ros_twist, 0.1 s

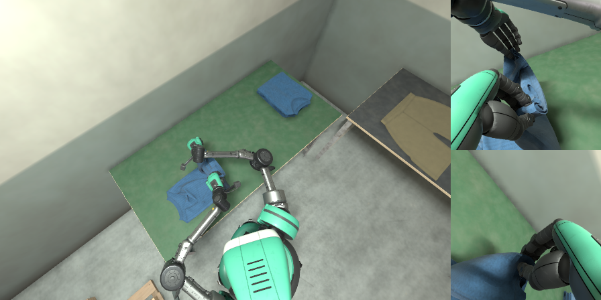R 592 -346 282, -8 -28 -96, 94 -35 2, 0, tips 14 44 123, 20 57 126, 5 56 125, -12 51 122, -28 53 109. L 401 -271 283, 2 -44 -90, -92 34 -19, 0, tips 15 -43 123, 21 -57 126, 3 -55 125, -13 -51 121, -27 -53 109. Base. Camera 174 -9 1366, 24 -34 -91, -87 -50 -4

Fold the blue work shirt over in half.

right_twist: {linear: {x: 0.040, y: 0.099, z: -0.078}, angular: {x: -0.14, y: 0.02, z: 0.00}}
right_gripper: {position: 0.000}
right_thumb: {thumb_x: 0.000, thumb_y: 0.000, thumb_z: 0.000}
right_index: {index_x: 0.000, index_y: 0.000, index_z: 0.000}
right_middle: {middle_x: 0.000, middle_y: 0.000, middle_z: 0.000}
right_ring: {ring_x: 0.000, ring_y: 0.000, ring_z: 0.000}
right_little: {little_x: 0.000, little_y: 0.000, little_z: 0.000}
left_twist: {linear: {x: 0.037, y: 0.102, z: -0.078}, angular: {x: -0.16, y: 0.11, z: -0.03}}
left_gripper: {position: 0.001}
left_thumb: {thumb_x: 0.000, thumb_y: 0.000, thumb_z: 0.000}
left_index: {index_x: 0.000, index_y: 0.000, index_z: 0.000}
left_middle: {middle_x: 0.000, middle_y: 0.000, middle_z: 0.000}
left_ring: {ring_x: 0.000, ring_y: 0.000, ring_z: 0.000}
left_little: {little_x: 0.000, little_y: 0.000, little_z: 0.000}
cmd_vel: {linear: {x: 0.000, y: 0.000}, angular: {z: 0.00}}
